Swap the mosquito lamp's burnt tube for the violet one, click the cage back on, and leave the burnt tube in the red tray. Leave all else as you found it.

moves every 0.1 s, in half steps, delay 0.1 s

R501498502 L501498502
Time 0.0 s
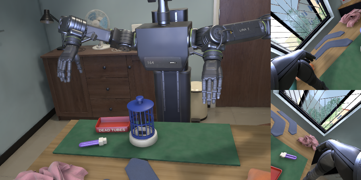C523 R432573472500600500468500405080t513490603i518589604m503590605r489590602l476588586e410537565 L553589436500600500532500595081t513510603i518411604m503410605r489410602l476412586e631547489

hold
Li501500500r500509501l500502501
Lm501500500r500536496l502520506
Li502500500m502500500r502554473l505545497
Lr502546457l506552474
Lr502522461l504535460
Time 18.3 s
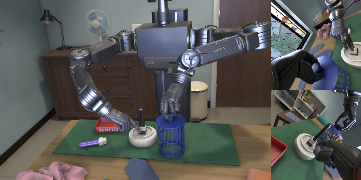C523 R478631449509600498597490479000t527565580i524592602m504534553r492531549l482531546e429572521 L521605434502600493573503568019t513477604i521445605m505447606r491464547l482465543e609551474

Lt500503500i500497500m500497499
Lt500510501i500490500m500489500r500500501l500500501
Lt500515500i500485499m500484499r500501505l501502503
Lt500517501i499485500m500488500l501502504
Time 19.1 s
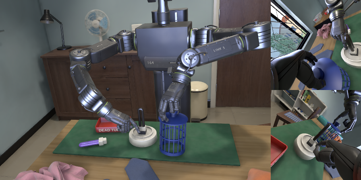C523 R478631449509600498597490479000t527565580i524592602m504534553r492531549l482531546e429572521 L521605434502600493573503568053t512496604i519428605m505431605r492466552l482467547e609551474

Lt501484500i500506501m500505500r500500501l500500502
Lt502473497i499509499m500510498r500500498l500500499
Lt502471495i499512498m500512497l501499498
Lt500505501i500498500m500496501r500500501l501500501
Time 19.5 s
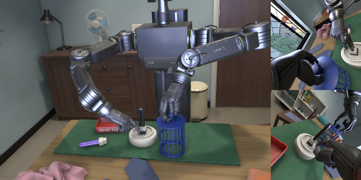C523 R478631449509600498597490479000t527565580i524592602m504534553r492531549l482531546e429572521 L521606434502600493573503568024t513476602i519438604m505440603r492466553l482467547e609551474

Lt500515502i501494501r500500502l500500501
Lt499520503i501492501m501491502
Lt500517501m500497500r500500501l500500501
Lt500513500
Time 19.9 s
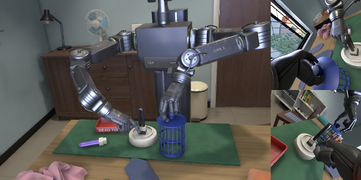C523 R478631449509600498597490479000t527565580i524592602m504534553r492531549l482531546e429572521 L521605434502600493573503568044t512489605i520432605m505432605r492466554l482467549e609551474

Li500501500
L501494502i500501500r500500501
L501474502t501502500l500500501
L501452502t501498500
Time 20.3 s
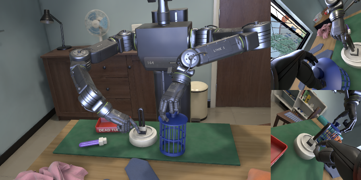C523 R478631449509600498597490479000t527565580i524592602m504534553r492531549l482531546e429572521 L521604434502600493573503568052t512497604i520432605m505432605r492466555l482467550e609551474

L501438502t500493500
L499448503t500493500
R501498502 L499468503t500494500
L499486503
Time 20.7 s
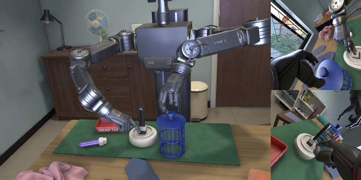C523 R478631449509600498597490479000t527565580i524592602m504534553r492531549l482531546e429572521 L521596434502600493573503568046t513491604i520432605m505432605r492466556l482467550e610548475

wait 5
L501498504
hold
hold
hold
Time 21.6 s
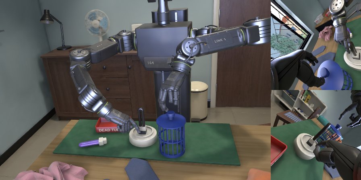C523 R478631449509600498597490479000t527565580i524592602m504534553r492531549l482531546e429572521 L521595434502600493573503568044t513489604i520432605m505432605r492466556l482467550e610547475

hold
Lt499502501i499497501m500504499
Lt499509501i497490501m499515491
Lt500516500i496483500m499526477
Lt500518498i495483498m500526465
Lt500514498i495488497m500515469
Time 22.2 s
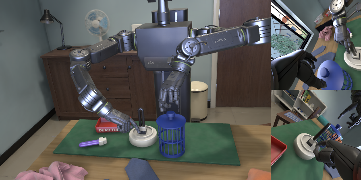C523 R478631449509600498597490479000t527565580i524592602m504534553r492531549l482531546e429572521 L521595434502600493573503568053t512503605i517417606m504457584r492466556l482467550e610547475

Li498494498m500506483
Lt500503499i498498499m501502492
Lm501501496
L498500505498502501500t501498501i499503501
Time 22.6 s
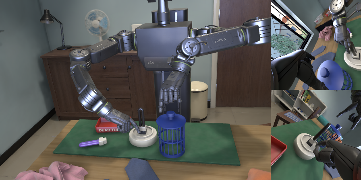C523 R478631449509600498597490479000t527565580i524592602m504534553r492531549l482531546e429572521 L521595434502600493573503568060t512510603i513411604m505463564r492466556l482467550e610547475

L492506514489510498500t500492501i499509501m500500498
L485516527478520493500t500487501i499514501e495500498
L475530540463530488500t500485501i500513501e487500494
L465540554454538486500t500488500i500510500
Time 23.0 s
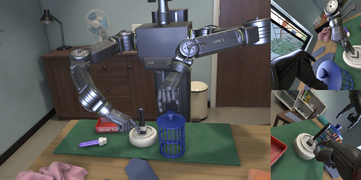C523 R478631449509600498597491479000t527565580i524592602m504534553r492531549l482531546e429572521 L519598437504598482579508560042t513499604i512424605m505463562r492466556l482467550e609547475

L458550563447544484500i500507500m500500499r500500499l501500499
L452556572447546484500t500497500i500500499m501500500r500501500l501500500
L449560575447548484500t500495500i500503500m501500500
L448564578447548484500t500499500i500499500m500500501
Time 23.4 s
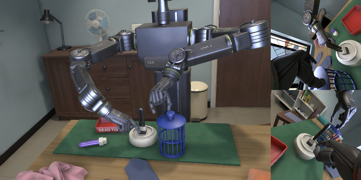C523 R478631449509600498597490479000t527565580i524592602m504534553r492531549l482531546e429572521 L512607447505587451593514534033t512492605i512429605m506463562r492466556l482467550e604551472

L448564578445548485500i500501500
L449562575445546485500t500502500e432548479
L454558571445546485500
L458554563447546484500
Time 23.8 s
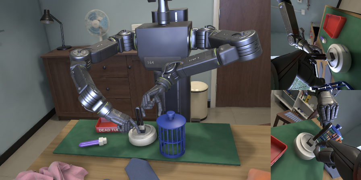C523 R478631449509600498597491479000t527565580i524592602m504534553r492531549l482531546e429572521 L504616457497570429599512507031t512491604i512432605m505463563r492467556l483467550e597558469

L466544551452542486500i500497500
L475534542461534487500
L487520527476522492500
L494510513
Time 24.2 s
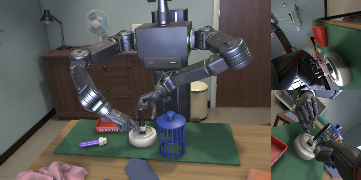C523 R478631449509600498597490479000t527565580i524592602m504534553r492531549l482531546e429572521 L497623466483548414598501481032t512492604i512430605m505463563r492467556l483467550e586565467

hold
hold
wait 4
L502498499
hold
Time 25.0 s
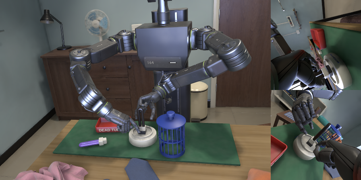C523 R478631449509600498597490479000t527565580i524592602m504534553r492531549l482531546e429572521 L497623466482547414598500479032t512492604i512430605m505463563r492467556l483467550e586565467

hold
hold
R497508503501500502500 L496506491498502501500t500497500i500503500
R493520505499498503500 L493514477498504501500t501494500i501507500m500500499r500499499e498500501
R493528505e504514499 L489520466t500498500i500503500r500499500e500504500
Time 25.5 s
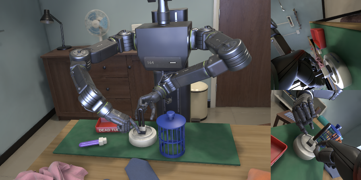C523 R477631449509600498597491479000t527565580i524592602m504534553r492531549l482531546e429572521 L497624465481547414598500479031t513491605i512431605m505463563r492467556l483467550e586566467

R493530505e505514496 L489520461t500492500i500507500r500500499l500500499e501506502
R493528503 L491518465t500501500i500498500r500500501l499500500e500508500
R491526504 L494516472r500501500l500501500
R493528505501500502500i500498501 L498510484r500500501
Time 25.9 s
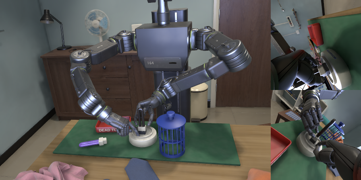C523 R476635450509600498597490480000t527565580i524596600m504534553r492531549l482531546e429574521 L495627458480547414597500478024t513486605i513435605m505463562r492466555l482467550e586567467

R495530504i500495503 L499506492500502500500
R497526503i500492504
Ri500489505 Ll500499500
Ri499485507 Lr500500499
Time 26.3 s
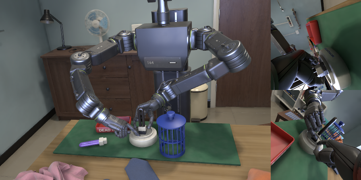C523 R474637450512599497597488479000t527565580i525603597m504534553r492531549l482531546e429576522 L494628457480547414597500477028t513489605i513433605m505463562r492466556l482468550e586567467

Ri499483507
Ri499482508 L502498499
Ri499481508
hold
Ri499480508 Lt500497500i500503500
Ri499479508 Lt500491500i500508500
